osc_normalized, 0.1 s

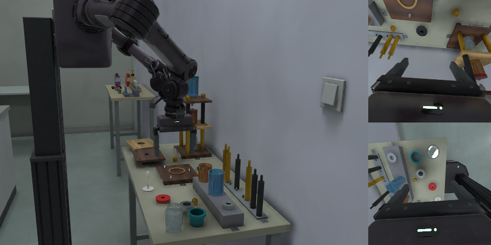R 315 -303 241, -1 0 -100, -100 -3 1, 110. L 473 149 244, 57 0 -82, 0 100 0, 110. Base. Camera 56 -1367 602, 26 94 -23, 97 -26 1

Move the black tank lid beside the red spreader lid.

[-0.002, -0.001, -0.070, 0.000, 0.000, 0.000, -1.00, 0.001, 0.000, -0.072, 0.000, 0.000, 0.000, -1.00, 0.000, 0.000, 0.000]
